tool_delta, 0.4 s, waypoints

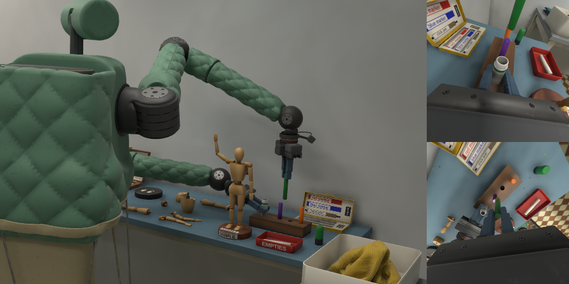R 286 484 2056, 0 100 0, 41 0 -91, 14. L 219 627 2099, 82 41 -40, -44 0 -90, 23. Base. Camera 691, 1 18 98, 100 -5 0

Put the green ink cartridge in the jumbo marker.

R459437504500500500486 L500500499500500500477 B500500500
